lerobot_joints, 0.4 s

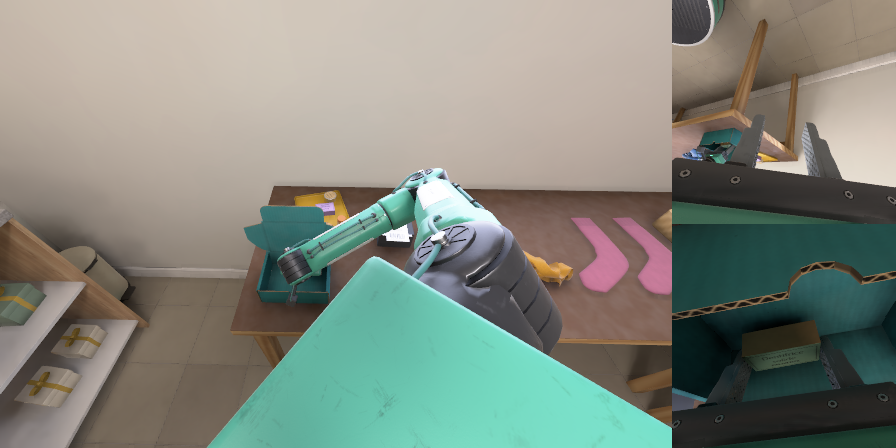R joints 41 59 -81 116 21 -87 121, 473 -376 40, 34 -44 -83, 80 60 1, 69. L joints 53 45 -42 73 93 -90 -71, 679 327 229, 1 -57 -82, 100 1 0, 40. Torso joints 748. Base. Head -52 46. Camera 105 -63 739, 42 -54 -72, -79 -62 0
{"right_j1.pos": 41.2, "right_j2.pos": 59.0, "right_j3.pos": -81.4, "right_j4.pos": 116.2, "right_j5.pos": 21.1, "right_j6.pos": -87.5, "right_j7.pos": 120.6, "right_grip.pos": 63, "left_j1.pos": 53.3, "left_j2.pos": 44.8, "left_j3.pos": -41.7, "left_j4.pos": 73.3, "left_j5.pos": 92.9, "left_j6.pos": -89.7, "left_j7.pos": -71.5, "left_grip.pos": 37, "t1.pos": 747.7, "forward.pos": 0.0, "left.pos": 0.0, "turn_left.pos": 0.0, "pan.pos": -51.9, "tilt.pos": 46.3}

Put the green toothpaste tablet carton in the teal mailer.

{"right_j1.pos": 40.7, "right_j2.pos": 58.6, "right_j3.pos": -81.6, "right_j4.pos": 115.5, "right_j5.pos": 20.5, "right_j6.pos": -87.0, "right_j7.pos": 120.9, "right_grip.pos": 61, "left_j1.pos": 53.3, "left_j2.pos": 44.8, "left_j3.pos": -41.7, "left_j4.pos": 73.3, "left_j5.pos": 92.9, "left_j6.pos": -89.7, "left_j7.pos": -71.5, "left_grip.pos": 37, "t1.pos": 747.7, "forward.pos": 0.0, "left.pos": 0.0, "turn_left.pos": 0.0, "pan.pos": -51.9, "tilt.pos": 46.3}
